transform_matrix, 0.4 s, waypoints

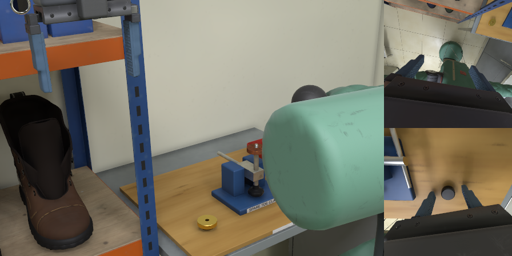R 615 -438 939, 0 0 -100, 27 -96 0, 64. L 414 163 1363, 0 0 -100, 0 -100 0, 110. Base. Camera -172 354 1515, 81 -47 -36, -52 -86 -4
right matrix: 0.963 0.270 0.002 0.615 0.270 -0.963 -0.002 -0.438 0.001 0.002 -1.000 0.939; gripper: 0.064
left matrix: 1.000 0.001 -0.002 0.414 0.001 -1.000 0.001 0.163 -0.002 -0.001 -1.000 1.363; gripper: 0.110
base: 0.000 0.000 0.000

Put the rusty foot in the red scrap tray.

right matrix: 0.963 0.271 0.002 0.617 0.271 -0.963 -0.002 -0.422 0.002 0.002 -1.000 1.070
left matrix: 1.000 0.001 -0.002 0.414 0.001 -1.000 0.001 0.162 -0.002 -0.001 -1.000 1.363
